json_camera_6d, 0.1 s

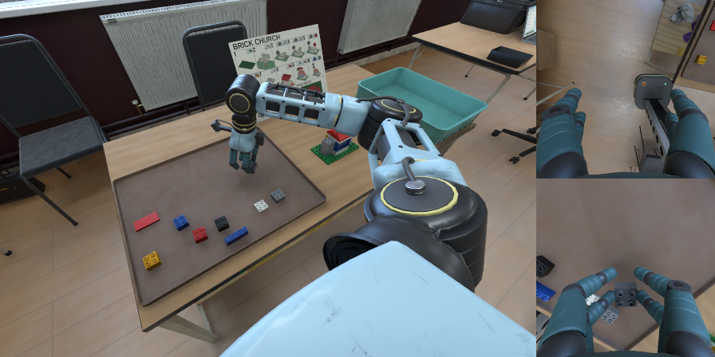R -70 -47 652, -7 62 78, 29 -74 61, 22, tips 18 -19 131, 19 19 131, -19 21 131, -19 -21 131. L -483 205 143, 0 64 77, 72 -53 45, 112, tips 19 66 131, 19 -66 131, -19 -66 131, -19 66 131. Head -44 50. Camera 556, 0 -64 -77
{"right": {"position": [-0.070, -0.047, 0.652], "rotation": [-0.954, -0.271, 0.124, 0.289, -0.737, 0.611], "gripper": 0.022, "thumb": [0.018, -0.019, 0.131], "index": [0.019, 0.019, 0.131], "middle": [-0.019, 0.021, 0.131], "ring": [-0.019, -0.021, 0.131]}, "left": {"position": [-0.483, 0.205, 0.143], "rotation": [-0.696, -0.550, 0.462, 0.718, -0.534, 0.446], "gripper": 0.112, "thumb": [0.019, 0.066, 0.131], "index": [0.019, -0.066, 0.131], "middle": [-0.019, -0.066, 0.131], "ring": [-0.019, 0.066, 0.131]}, "head": [-0.769, 0.873]}

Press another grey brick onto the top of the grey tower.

{"right": {"position": [-0.017, -0.068, 0.663], "rotation": [-0.993, -0.115, 0.005, 0.092, -0.767, 0.635], "gripper": 0.022, "thumb": [0.018, -0.019, 0.131], "index": [0.019, 0.019, 0.132], "middle": [-0.019, 0.006, 0.126], "ring": [-0.019, -0.006, 0.126]}, "left": {"position": [-0.483, 0.205, 0.143], "rotation": [-0.696, -0.550, 0.461, 0.718, -0.534, 0.447], "gripper": 0.112, "thumb": [0.019, 0.066, 0.131], "index": [0.019, -0.066, 0.131], "middle": [-0.019, -0.066, 0.131], "ring": [-0.019, 0.066, 0.131]}, "head": [-0.768, 0.873]}
